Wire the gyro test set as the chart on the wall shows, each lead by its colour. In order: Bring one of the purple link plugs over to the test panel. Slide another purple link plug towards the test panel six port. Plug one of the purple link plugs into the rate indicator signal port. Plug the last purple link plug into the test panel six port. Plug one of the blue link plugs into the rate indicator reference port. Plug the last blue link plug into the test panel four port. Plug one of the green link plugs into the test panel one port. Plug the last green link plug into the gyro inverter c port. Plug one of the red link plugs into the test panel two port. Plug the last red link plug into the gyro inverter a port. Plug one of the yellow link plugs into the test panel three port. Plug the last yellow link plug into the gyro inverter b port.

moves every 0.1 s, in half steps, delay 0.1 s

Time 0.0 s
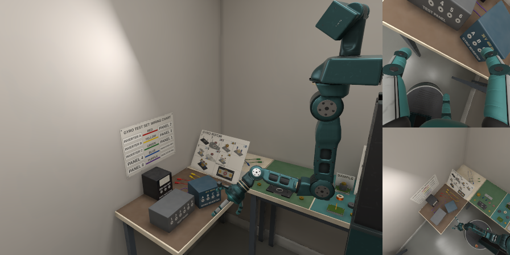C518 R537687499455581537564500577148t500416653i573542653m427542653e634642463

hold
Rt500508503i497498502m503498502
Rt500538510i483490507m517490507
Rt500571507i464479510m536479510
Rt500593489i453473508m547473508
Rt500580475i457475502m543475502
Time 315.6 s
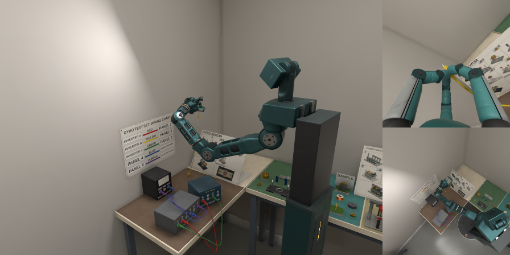C518 R518583616562525574488597477000t500501642i510506650m490506649e523630546

R503442481494514506500
R505442478494514506500
R508440473495512509500
R509436466498510512500
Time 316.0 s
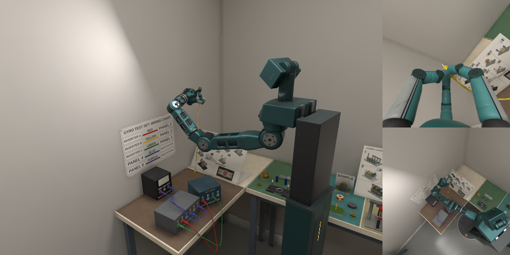C518 R519573612567531567482595475000t500501642i510506650m490506649e519615547

R509436459498510517500
R508436452497508519500
R510436444499504522500
R512440436502500526500
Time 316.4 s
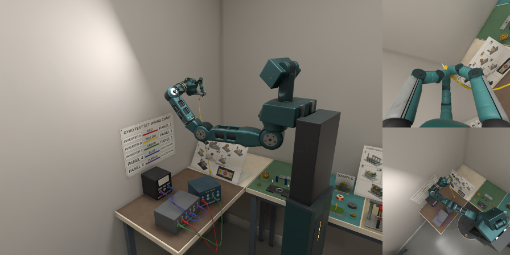C518 R521558601566542562466591475000t500501642i510506650m490506649e516600543

R513448430501498530500
R513456427502494533500
R511464431504492534500
R511474438503490531500
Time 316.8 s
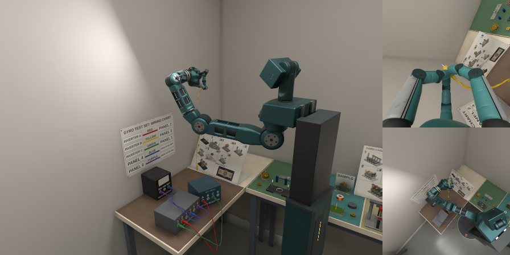C518 R523549588554553565449582475000t500501642i510506650m490506649e514590534

R511484447502490529500
R510490453501490528500
R508496461501492523500
R506498469501494519500
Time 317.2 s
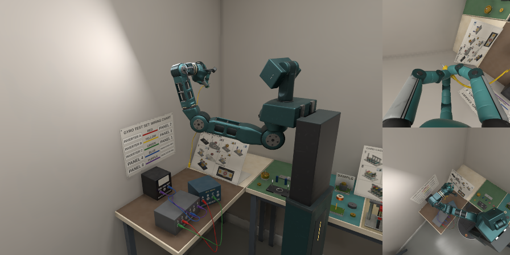C518 R525546577537562570435570472000t500501642i510506650m490506649e512586527

R504500477501494514500
R501500485501496510500
hold
hold
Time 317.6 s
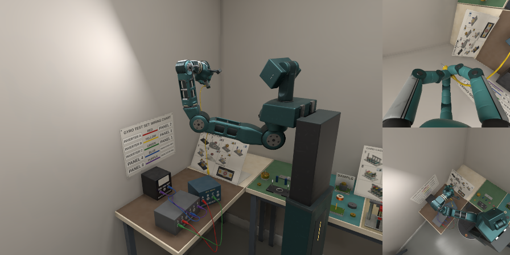C518 R525546573528564572429564470000t500501642i510506650m490506649e512585523

hold
hold
hold
hold
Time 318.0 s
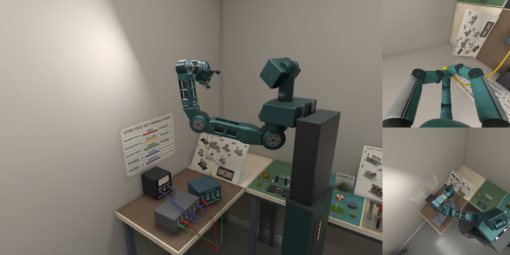C518 R525547573528564571429564470000t500501642i510506650m490506649e512585523

hold
hold
hold
hold
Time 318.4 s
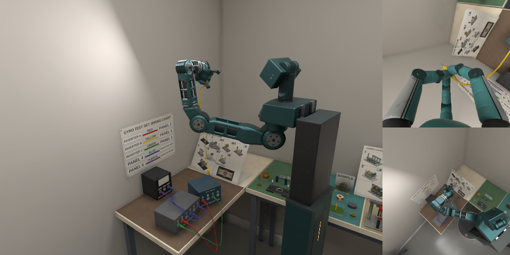C518 R525547573528564571429564470000t500501642i510506650m490506649e512585523

hold
hold
hold
hold
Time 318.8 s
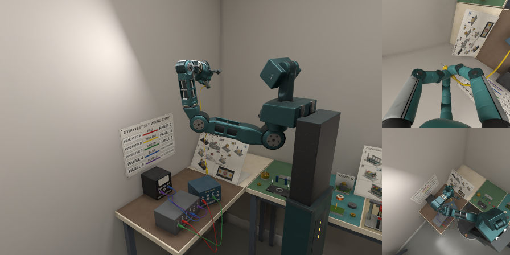C518 R525546573528564571429564470000t500501642i510506650m490506649e512585523

hold
hold
hold
hold
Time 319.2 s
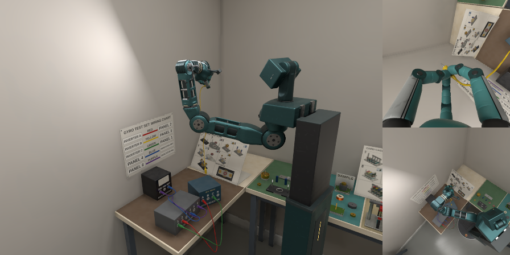C518 R525547573528564571429564470000t500501642i510506650m490506649e512585523

hold
hold
hold
hold
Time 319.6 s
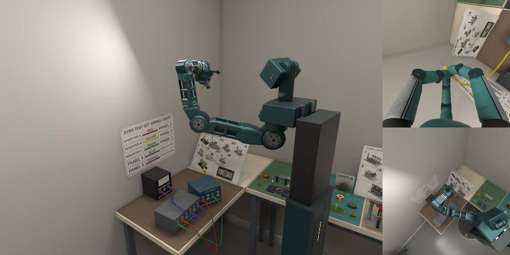C518 R525547573528564571429564470000t500501642i510506650m490506649e512585523

hold
hold
hold
hold
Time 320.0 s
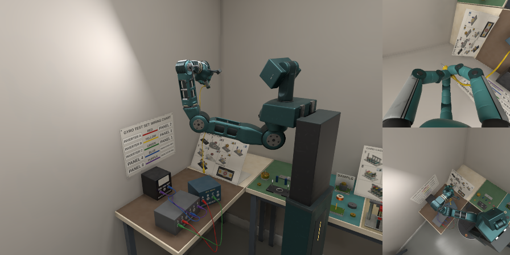C518 R525547573528564571429564470000t500501642i510506650m490506649e512585523

hold
hold
hold
hold
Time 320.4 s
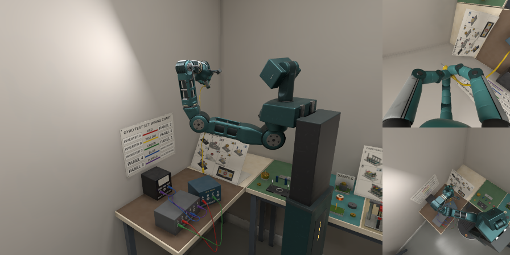C518 R525547573528564571429564470000t500501642i510506650m490506649e512585523

hold
hold
hold
hold
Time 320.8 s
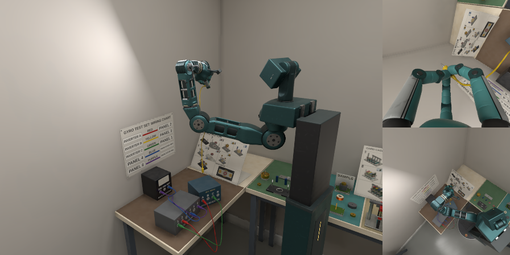C518 R525547573528564571429564470000t500501642i510506650m490506649e512585523

hold
hold
hold
hold
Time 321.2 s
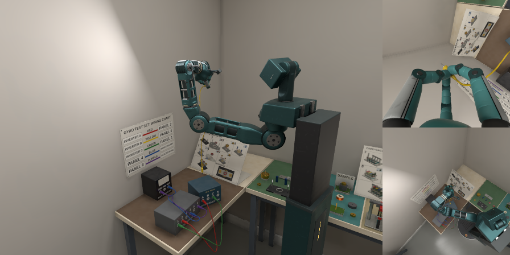C518 R525547573528564571429564470000t500501642i510506650m490506649e512585523

hold
hold
hold
hold
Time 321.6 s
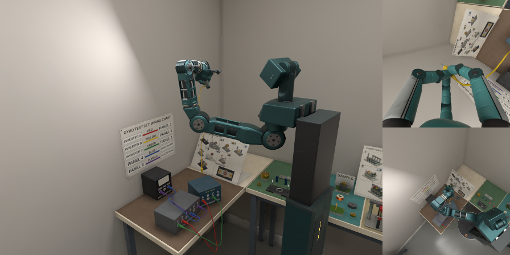C518 R525547573528564571429564470000t500501642i510506650m490506649e512585523

hold
hold
hold
hold
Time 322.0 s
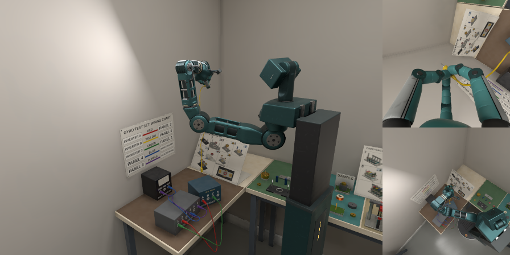C518 R525547573528564571429564470000t500501642i510506650m490506649e512585523

hold
hold
hold
hold
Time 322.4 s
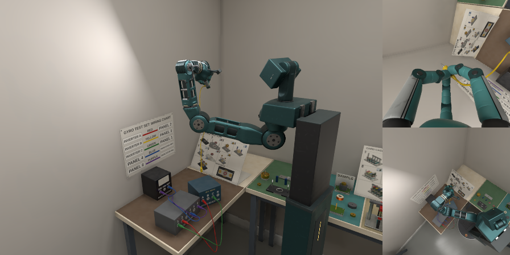C518 R525547573528564571429564470000t500501642i510506650m490506649e512585523

hold
hold
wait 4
R502506501
R503512504
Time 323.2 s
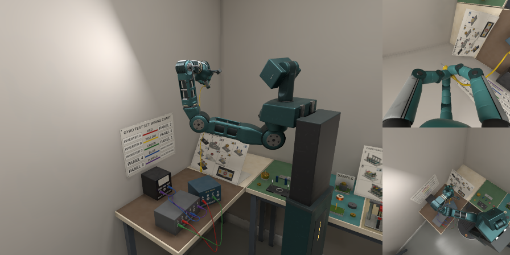C518 R525547573528564571429564470000t500501642i510506650m490506649e512586524

R503520506
R503524506
R505530507
R505532507
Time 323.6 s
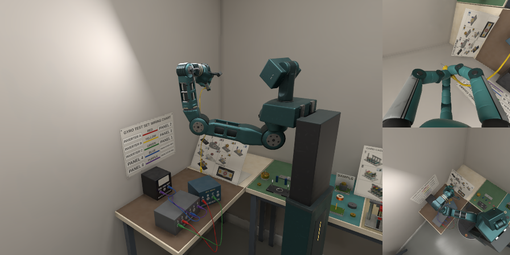C518 R526552574528564572429564470000t500501642i510506650m490506649e511591525

R505530507
R505528507
R503522506
R503518504
